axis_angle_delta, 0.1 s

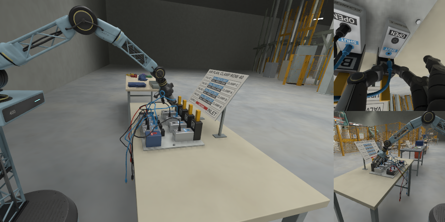R 998 232 987, 48 22 -85, -29 95 8, 6, tips 0 -15 175, 30 95 177, 0 14 177, -30 102 174. Base. Camera 681 -839 1309, 24 92 -32, 97 -23 5

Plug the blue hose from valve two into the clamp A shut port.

position: 0.0 0.0 0.0; rotation: -0.11 0.50 0.86 0.1; gripper: 0.0; thumb: 0.0 3.1 -1.7; index: 0.0 0.0 0.0; middle: 0.0 -4.6 -3.1; ring: 0.0 0.7 -0.5
base: 0.0 0.0 0.0
